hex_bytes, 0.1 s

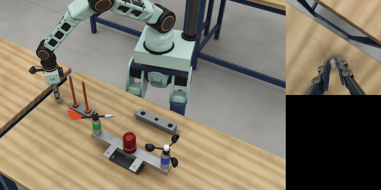R -409 1141 1133, 0 100 0, -28 0 96, 19. Base. Camera 1173, 0 71 71, 100 0 0

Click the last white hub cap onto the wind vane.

7FE7DA729800800800F18800800800
